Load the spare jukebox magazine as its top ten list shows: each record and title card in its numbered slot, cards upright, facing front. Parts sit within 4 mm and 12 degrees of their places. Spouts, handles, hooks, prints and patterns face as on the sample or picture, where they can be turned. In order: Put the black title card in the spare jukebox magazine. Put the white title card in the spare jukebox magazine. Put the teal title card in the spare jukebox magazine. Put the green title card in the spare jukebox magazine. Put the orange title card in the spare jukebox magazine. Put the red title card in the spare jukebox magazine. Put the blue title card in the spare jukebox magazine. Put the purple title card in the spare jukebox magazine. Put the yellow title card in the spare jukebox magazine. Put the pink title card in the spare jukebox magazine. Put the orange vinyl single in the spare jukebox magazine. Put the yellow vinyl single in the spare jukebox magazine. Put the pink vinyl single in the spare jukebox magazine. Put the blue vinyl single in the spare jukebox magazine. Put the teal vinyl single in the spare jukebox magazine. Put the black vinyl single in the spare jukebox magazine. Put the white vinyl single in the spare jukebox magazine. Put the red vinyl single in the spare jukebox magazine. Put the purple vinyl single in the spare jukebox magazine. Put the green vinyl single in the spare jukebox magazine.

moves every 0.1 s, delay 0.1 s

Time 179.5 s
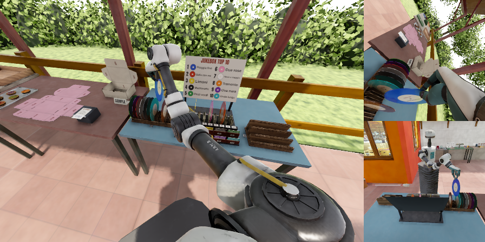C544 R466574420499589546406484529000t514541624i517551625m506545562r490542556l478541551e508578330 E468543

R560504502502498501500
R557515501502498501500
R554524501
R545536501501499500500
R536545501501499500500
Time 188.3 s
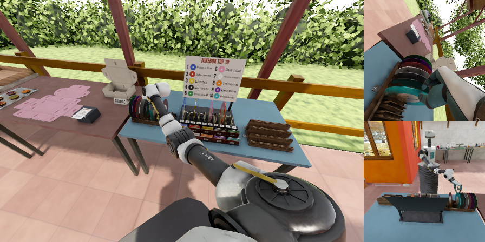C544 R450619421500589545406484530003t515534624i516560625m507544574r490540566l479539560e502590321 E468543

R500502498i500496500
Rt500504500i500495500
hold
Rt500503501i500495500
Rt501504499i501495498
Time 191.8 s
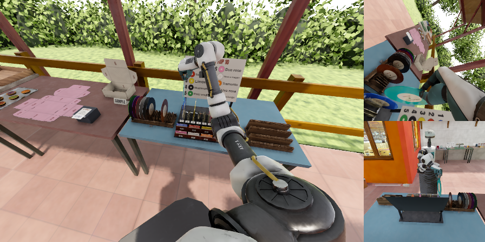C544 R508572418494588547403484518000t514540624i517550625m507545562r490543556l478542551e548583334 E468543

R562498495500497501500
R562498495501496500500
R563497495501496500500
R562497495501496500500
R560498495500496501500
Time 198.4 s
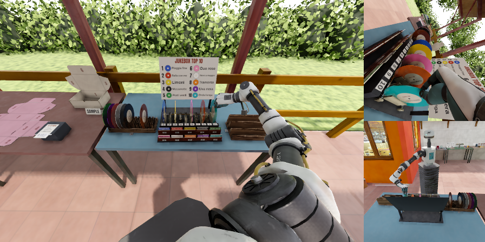C544 R561621416486586548402480506000t515541624i517552626m507545562r490543556l478542551e591579315 E468543

hold
R499498499t504516494i503486494
R499499499t500499500i500499500
Rt500498500i499502500
Rt499496500i498503500
Rt500494500i498508500m500499503r500499502l500499501
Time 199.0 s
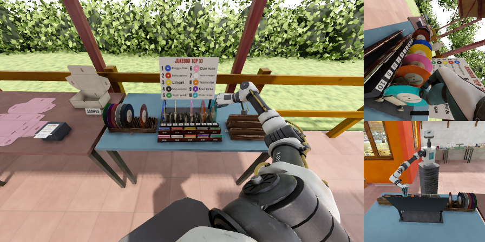C544 R561621417486586548402480506000t515539624i517554626m507545562r490543556l478542551e590579315 E468543

Rt500494499i498511499m500499506r500497503l501498505
Rt500497500i499507499r500499505l500499504
Ri500502499m500498505r500499503l500499503
R499493498i500499500m500499504r500500502l500499504
R499485498t500501500m500500505r500500502l501499504
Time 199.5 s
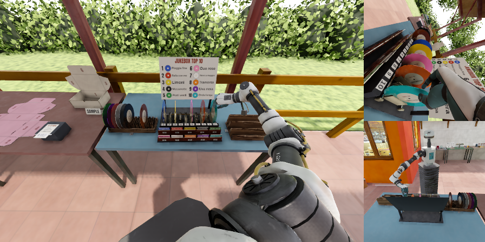C544 R561621417486586548402480506004t515533624i515561625m507544569r490541560l478540555e590579315 E468543

R499477498i500499500m500500502r500500502
R497473497m499500502r500500502l501500502
R488475496r500500502
R472481495r500500502
R457488494499500500500r500500502
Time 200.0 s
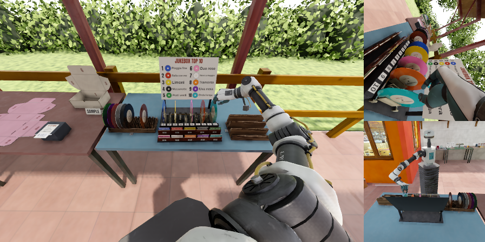C544 R559612416486586548402480506003t515534624i516560625m506543573r490541564l479539559e593575314 E468543

R446494492
R442497492499501500500r500499501
R440498492
R441498492500501499500
R440498492500501499500
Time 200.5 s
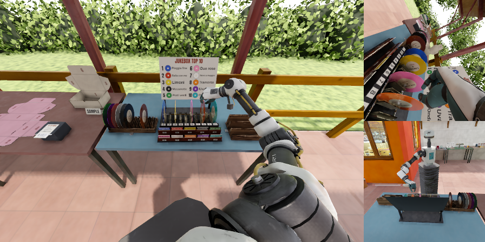C544 R536610413487587547402481508003t515534624i516560625m506543574r490540566l479539560e586585315 E468543

R441498491
R440498491499501500500
R441498492
R441498492
R441498492500501499500
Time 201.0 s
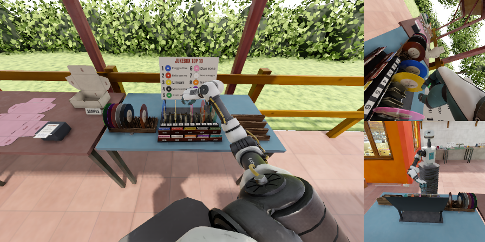C544 R507610410488588546402482509003t515534624i516560625m506543574r490540566l479539560e563600319 E468543

R442498491
R442498491499501499500
R442498491
R442498491499501499500
R441498491
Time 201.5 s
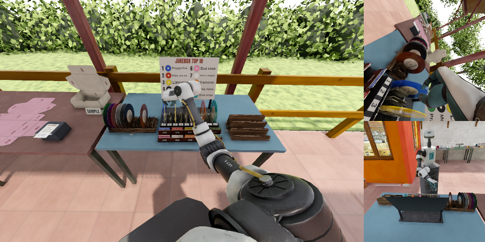C544 R480610406489589545402483511003t515534624i516560625m506543574r490540566l479539560e532606318 E468543

R442497492
R444498492500501499500
R453498493
R466498494
R480498496
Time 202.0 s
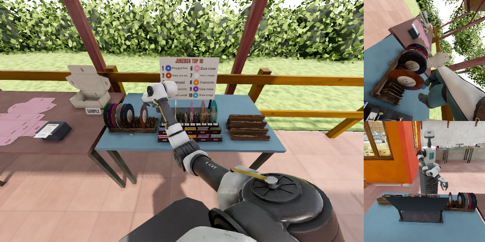C544 R453610403491589544402485512003t515534624i516560625m506543574r490540566l479539560e507602314 E468543

hold
hold
hold
R500498499
hold
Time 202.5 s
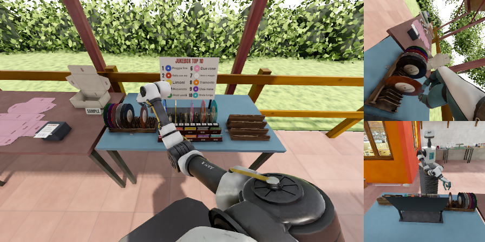C544 R448609402491589544402484512003t515534624i516560625m506543574r490540566l479539560e503601313 E468543

hold
hold
R500498499
hold
R500498499
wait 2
B502503500
B508513500
B515527500
B523539499
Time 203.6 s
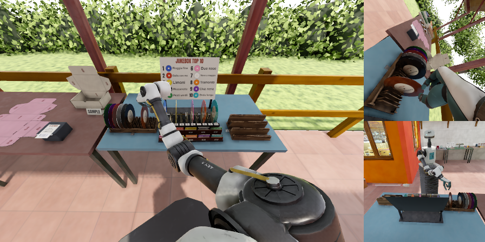C544 R447609402491589544402484512003t515534624i516560625m506543574r490540566l479539560e502600313 E468543

B527547499
B530550499
B528547500
B523539500
B516528500
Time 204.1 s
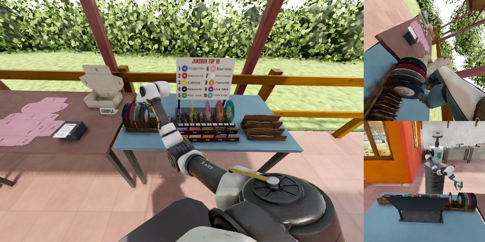C544 R448610402492589544402485512003t515534624i516560625m506543574r490540566l479539560e507600313 E469543

B508513500
hold
hold
hold
hold
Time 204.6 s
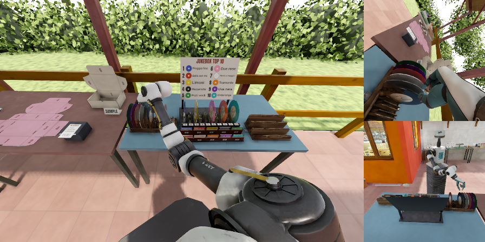C544 R449609402491589545402484512003t515534624i516560625m506543574r490540566l479539560e503601313 E468543

hold
hold
hold
hold
hold
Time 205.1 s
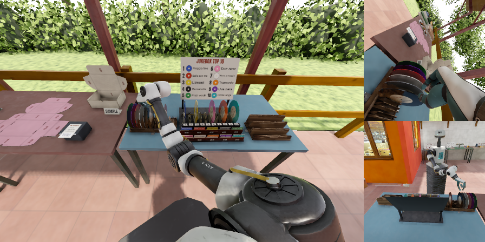C544 R448609402491589544402484512003t515534624i516560625m506543574r490540566l479539560e503600313 E469543

hold
R499506499
R499514499
R499520499
R500519499
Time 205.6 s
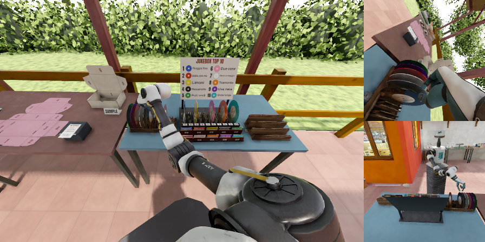C544 R448613402491589544402484512003t515534624i516560625m506543574r490540566l479539560e504601313 E468543

R500517499
R500514499t500505500i500496500
R500508499
R499503498t500505500i500496500
Rt500504500i500496500
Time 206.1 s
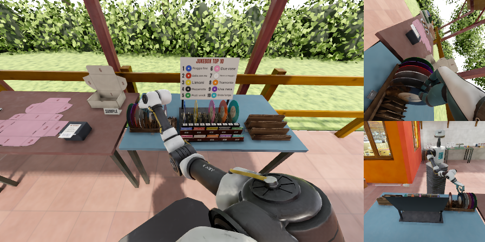C544 R448620403491589544402484512000t515538624i516557625m506543574r490540566l479539560e505604311 E468543

Rt500504500i500496500
R500497499t500504500i500495500
Rt502510496i502490496m500500499r500500499l500500499
Rt503520491i504481491m501500497r500500497l500500498
Rt504528486i506474485l501500497
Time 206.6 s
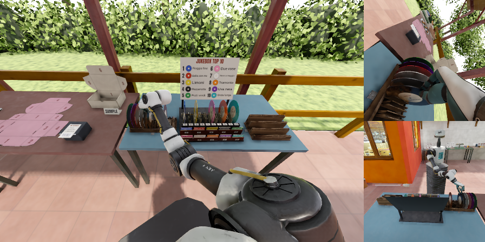C544 R448621403491589544402484512000t515541624i516553626m506543573r490540565l479539559e505604311 E468543

Rm500500497r500500497
Rm500500497r500500497l501501497
Ri505475487m500500497r500500497
Rm500500497r500500497l500500498
Rm500500497r500500497l500500498
hold
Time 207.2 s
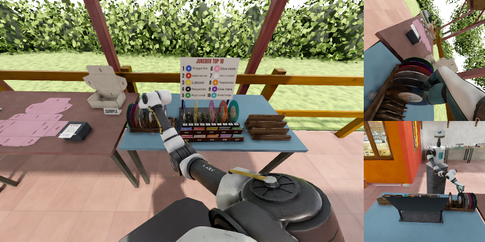C544 R448621403491589544402484512000t515542624i517553625m506543567r491540560l479539554e505604311 E468543

R500497499m500500497r500501498l500501498
R500488498
R500477498
R499466499m500501499r499501499l500501499
R499461499
R500451499
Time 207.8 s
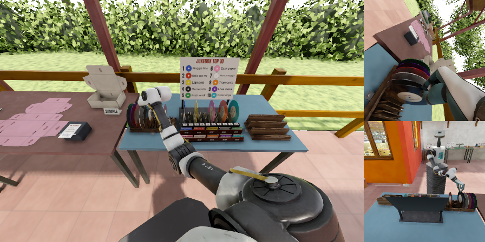C544 R448614402491589545402484512000t515542624i517553625m506544564r490541557l479541552e504602312 E468543

R503445498m500501499r500502499l500501499
R508440499
R515441501
R526446502
R536452503
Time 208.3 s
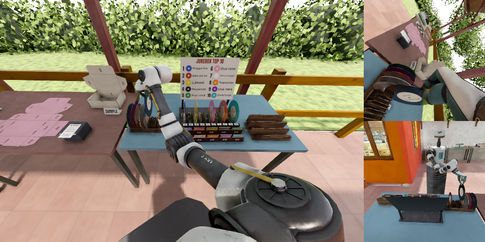C544 R451589403491589545402484512000t515542624i517553625m506545563r490543556l478542551e502592319 E468543

R546463505500499501500
R552472506501499501500
R557484506
R558491506501499500500
R559496506
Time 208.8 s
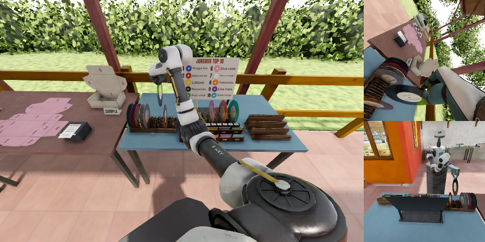C544 R473573406490588546402483511000t515542624i517553625m506545563r490543556l478542551e518587329 E468543

R559497507501499500500
R560498506501499501500
R560498506
R560498506501499501500
R559498507
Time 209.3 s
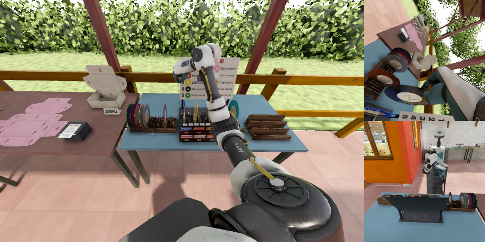C544 R501572410489588546402483510000t515542624i517553625m506545563r490543556l478542551e548586332 E468543

R559498507501499500500
R558500507
R554511506501499500500
R548524505
R532540503501500500500
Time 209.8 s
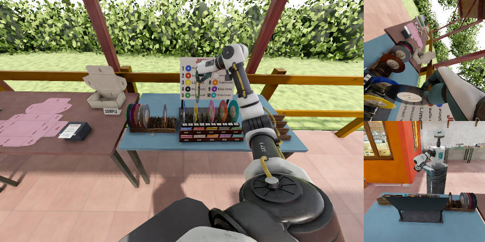C544 R529574414488587547402482508000t515543624i517553625m506545563r490543556l478542551e575578327 E468543

R516550500
R504556499
R500553499
R499542498
R499528498t505526488
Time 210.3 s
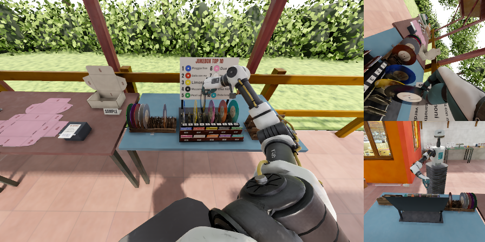C544 R538598415488587548402482508000t515543624i517553625m506545563r490543556l478542551e585580318 E468543

R500512498
hold
hold
hold
hold
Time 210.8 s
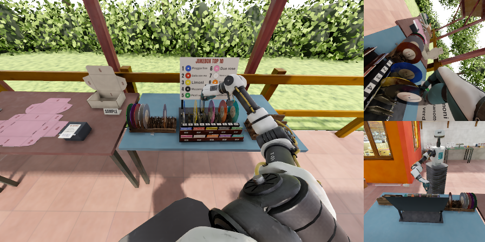C544 R538605415488587548402482508000t515543624i517553625m506545563r490543556l478542551e586583317 E468543

hold
hold
R499502500
R499506501
R499509500
